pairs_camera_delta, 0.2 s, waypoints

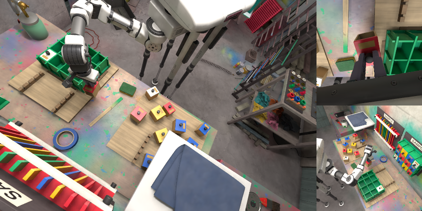R -333 -108 705, -20 30 93, -93 -36 -9, 16. Base. Camera 1753, 22 -35 -91

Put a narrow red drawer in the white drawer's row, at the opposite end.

position x=-37 y=-46 z=-3 rotation rx=-0.5 ry=+2.3 rz=+5.7 grip=-16 | base forward=+0 left=+0 turn_left=+0.0
